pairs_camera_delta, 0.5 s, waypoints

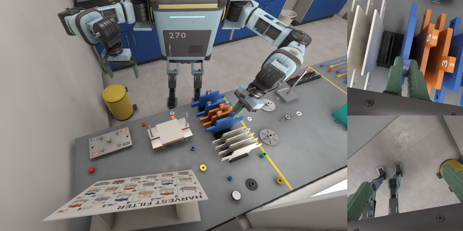R -232 -190 739, 4 57 82, -100 -2 6, 110. L 269 -7 708, -37 65 67, -34 -76 55, 9. Base. Camera 726, -4 -57 -82

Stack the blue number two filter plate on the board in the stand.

R: position x=+0 y=+0 z=+0 | L: position x=-35 y=-83 z=-108 rotation rx=-7.9 ry=+2.0 rz=-1.1 grip=-9 | base forward=+0 left=+0 turn_left=+0.0
